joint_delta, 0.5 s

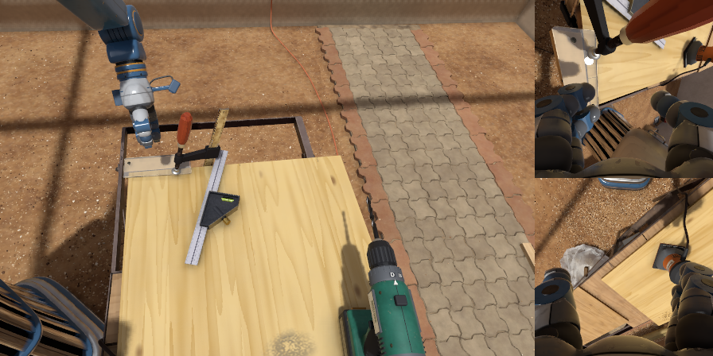R joints -21 47 9 71 -25 74 -53, 531 20 1133, 0 0 -100, 0 100 0, 115, tips 0 -72 116, 15 70 117, -15 70 117. L joints 50 40 -45 99 63 76 15, 208 551 946, 54 -39 -75, 59 -46 67, 59, tips 0 41 116, 15 -40 117, -15 -40 117. Torso joints 246. Camera 675 252 1528, -28 51 -81, 81 58 8

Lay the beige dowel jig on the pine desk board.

R500500500500500501499500 L652690567257566561537499t500500500i500500501m500500501
